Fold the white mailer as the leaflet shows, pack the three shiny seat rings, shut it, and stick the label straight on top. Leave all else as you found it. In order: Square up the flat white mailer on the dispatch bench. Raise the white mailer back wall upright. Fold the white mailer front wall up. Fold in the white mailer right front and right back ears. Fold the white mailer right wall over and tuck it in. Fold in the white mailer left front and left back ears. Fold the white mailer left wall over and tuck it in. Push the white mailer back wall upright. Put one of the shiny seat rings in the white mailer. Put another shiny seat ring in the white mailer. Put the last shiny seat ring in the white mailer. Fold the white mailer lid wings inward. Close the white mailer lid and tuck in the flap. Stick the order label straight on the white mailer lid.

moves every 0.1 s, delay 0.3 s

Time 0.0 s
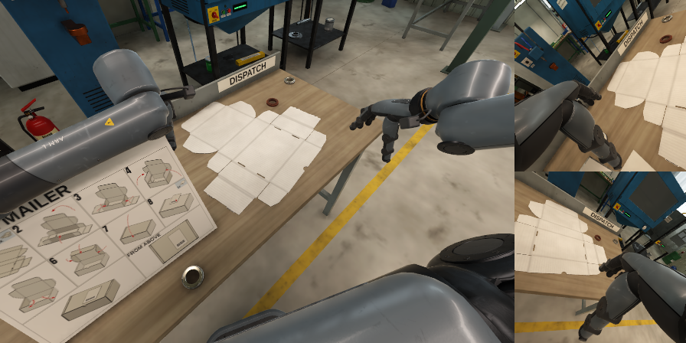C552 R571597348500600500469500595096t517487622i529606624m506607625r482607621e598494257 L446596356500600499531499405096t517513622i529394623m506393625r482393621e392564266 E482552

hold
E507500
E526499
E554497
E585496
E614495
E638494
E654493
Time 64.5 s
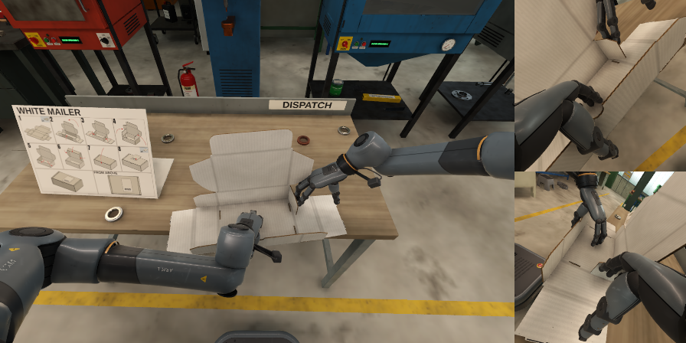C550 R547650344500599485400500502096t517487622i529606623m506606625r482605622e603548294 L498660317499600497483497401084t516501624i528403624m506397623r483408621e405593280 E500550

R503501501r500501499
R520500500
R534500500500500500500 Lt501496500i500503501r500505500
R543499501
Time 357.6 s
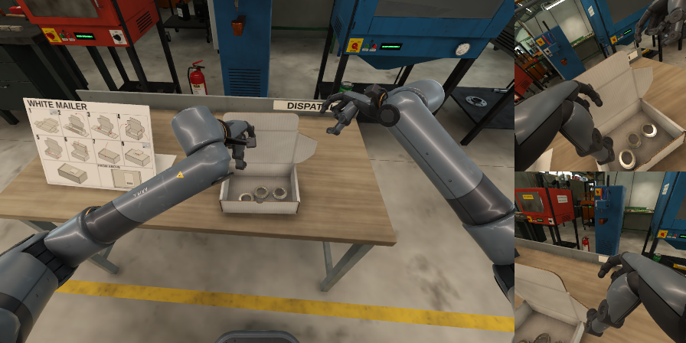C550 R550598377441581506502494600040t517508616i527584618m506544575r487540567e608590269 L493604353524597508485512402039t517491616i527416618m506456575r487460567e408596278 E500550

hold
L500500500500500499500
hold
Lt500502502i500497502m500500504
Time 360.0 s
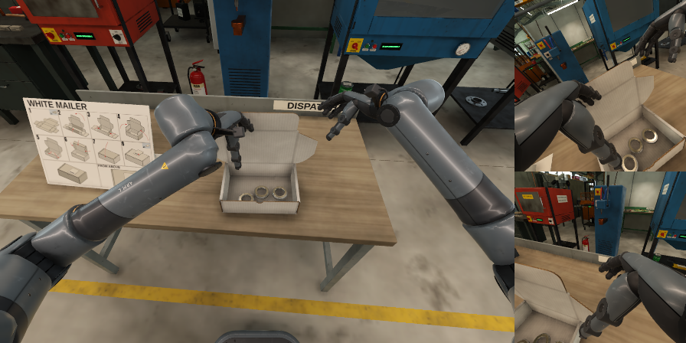C550 R550598377441581506502494600096t517488622i529606623m506604625r483601622e608590269 L492600353528596509484514402096t517513622i529394623m506393624r482393621e406596277 E500550

R497504500t500509502i499491501m500495499 L509493495t500492502i499514502m500510501r501509500
R494507500i499492501m500496500 L518487492500500499500t500489501i499515501m500513500r501511500
R493508500i499494500m500494500r500496500 L522484492500500498500t500489501i499513500m500512500r501511500
R493509500t500505500i499494500m500494500r500496500 L523484494499500498500t500488500i499511500m500511500r501511500
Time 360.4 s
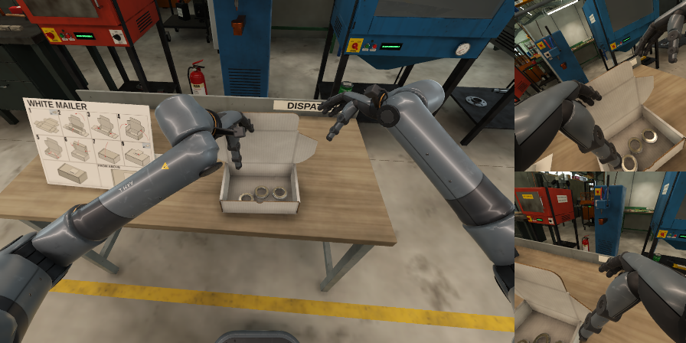C550 R550599377441581506502494600096t517489622i529601624m506605625r482604621e608590269 L492599353528596509484514402096t517512622i529399624m506395624r482395621e407596277 E500550

R493509501501500500500t500505500i499494500m500495500r500496500 L523484497t500488500i499512500m500512500r501511500e515494517
R493508501i499494500m500495500r500496500 L522485503500500498500t500488500i500505500m500512500r501511500e515492518
R493509501t500504500i499494500m500495500r500496500 L518487512500500498500t500489500i500505500m500510500r501511500
R493509501t500505500i499494500m500495500r500496500 L514490519500501498500t500496500i500503500m500505500r500505500
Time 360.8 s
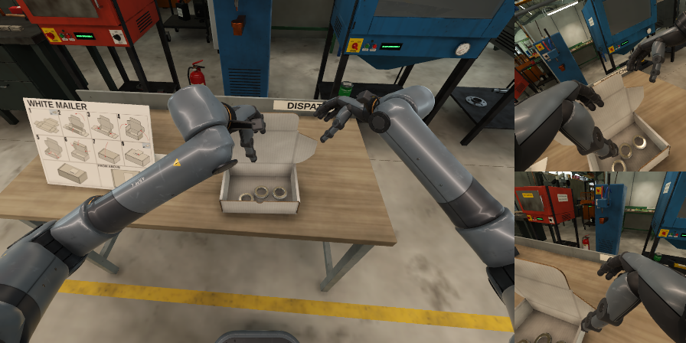C550 R547602377441581506502494600081t517497624i528592624m506598624r483599621e607592269 L502593350530595508484514402068t517497624i527415625m506410625r483409621e412595282 E500550

R493508501i499494500m500495500r500496500 L512491524500501498500t500497500m500503500r500505500
R493508500t500504500i499494500m500495500r500496500 L511492525500500498500t500501500i500501500m500501500
R493508500501500500500t500504500i499495500m500495500r500496500 L510493525500500498500t500495500i500503500m500502500
R493509500t500504500i500495500m500495500r500496500 L509493525500500498500t499498500i500500499m500501500
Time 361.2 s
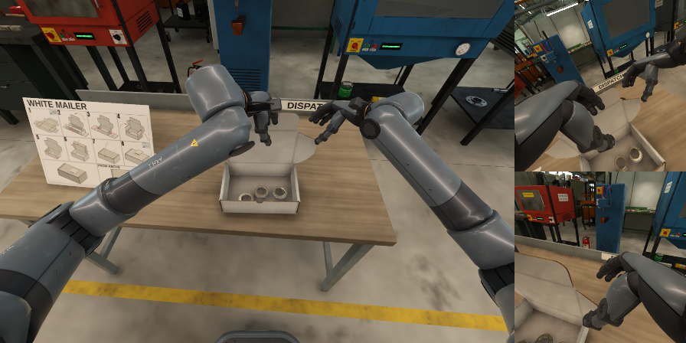C550 R544606378441581507502493600068t517504624i527584625m506592624r483594621e605594269 L510587357533594508484514402048t517487624i526422625m506422625r484420621e420591291 E500550

R493508500t500504500i500495500m500495500r500496500 L508493526500500498500t500496500i500502500m500501500
R493508500t500504500i500495500m500495500r500496500 L509493526t499500500i500499500m500499500
R493509501t500504500i500495500m500495500r500496500 L509494526500500498500
R494509501501499500500t500504500i500495500m500495500r500495500 L509494526t500501500
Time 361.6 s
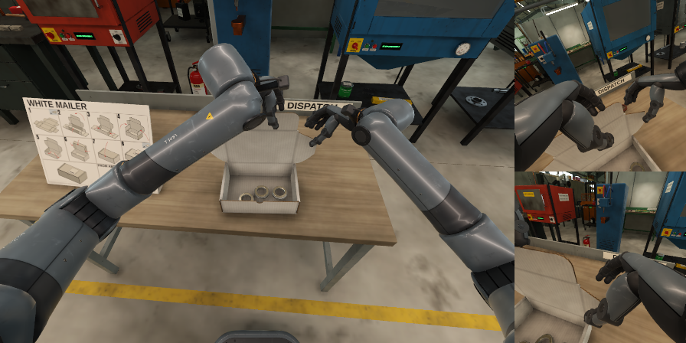C550 R541609378441581507502492600059t517507624i526579625m506586624r484589621e603595269 L514584367535594507484514402044t517484624i526424624m506423625r485422621e425588295 E500550

R494508500t500504500i500495500m500495500r500495500 L509493526500500498500i500499500
R494507500t500504500i500495500m500495500r500495500 L509493525
R496505500t500504500i500495500m500495500r500495500 L509494525501500498500
Rt500504500i500495500m500495500r500495500 L508496523
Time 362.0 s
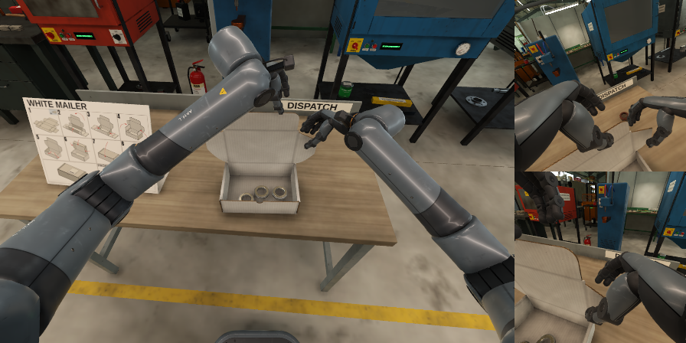C550 R538613378441581508501492600047t517512624i526572625m506579624r484583621e601598269 L518581380537593506484513402045t517484624i526423625m506422625r485422621e433581301 E500550

Rt500504500i500495500m500495500r500495500 L505503514
Rt499504500i500495500m500495500r500495500 L501510504
Rt499505500i500495500m500495500r500495500 L499515499
Rt500505500i500495500m500495500r500495500 L500514499
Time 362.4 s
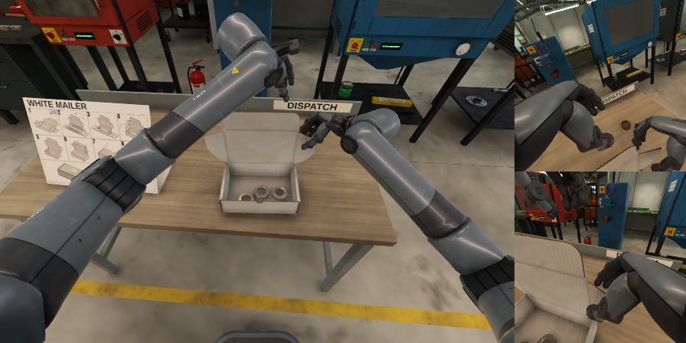C550 R537615378441580508501492600038t517516624i525567625m506574624r485578621e600598269 L521580389539592507484514402045t517484624i526423625m506422625r485422621e438577304 E500550

Rt500505500i500495500m500495500r501494500 L500515500
R500500500t500505500i500495500m500495500r501494500 L500515500
Rt500505500i500495500m500495500r501494500 L500514499
Rt500505500i500495500m500495500r501494500 L500513497
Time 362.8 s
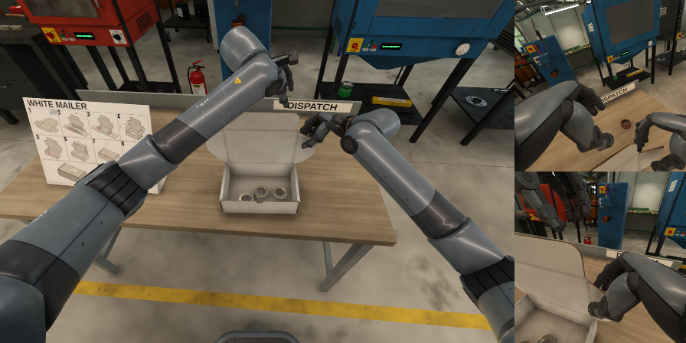C550 R537615378441580508501492600025t517522624i525560625m506567624r485571621e601598269 L521586389539592507484514402045t517484624i526423625m506422625r485422621e438580303 E500550

R499501501499500500500t500505500i499495500m500495500r501494500 L499508489e493507495
R500503502498500500500t500506500i500495500m500495500r501494500 L499503480e489507494
R500504503498500500500t500506500m500495500r501494500 L499502478
R500503503498500500500t500501500m500495500r501494500 L499504479
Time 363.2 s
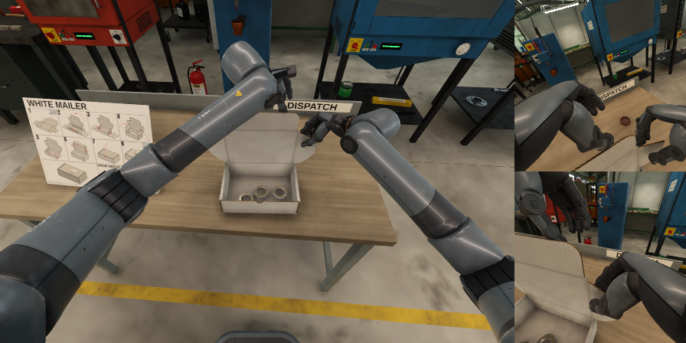C550 R537615378441581507501492600014t517528624i524554625m506561625r486564621e600598269 L521592387539592507484514402045t517484624i526423625m506422625r485422621e436583301 E500550

Rt500501499m500495500r501494499 L500510479499500500500
Rm500495500r501494499 L500515480
Rt501511498i500497499m500500499r501491500 L500520483
Rt502522495i499492497m500499498 L500524487t499503500
